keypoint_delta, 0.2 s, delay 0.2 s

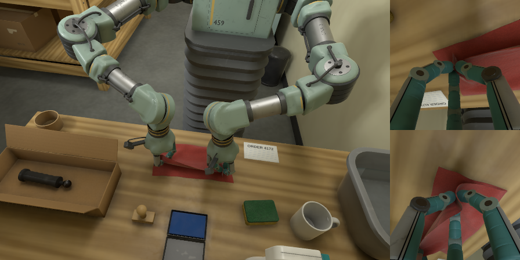R -73 635 414, 0 100 0, 17 0 99, 4, tips 0 -8 147, 9 6 148, -10 6 148. L 132 635 388, 17 99 -2, -99 17 -2, 5, tips 0 9 147, 8 -7 147, -9 -7 147. Camera 676, 5 75 65, 100 -6 0

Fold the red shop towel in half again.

R497515493501499505500499496t500501499i498498499m503498499 L493516495514498500505498499t500495498i501502500m500502499
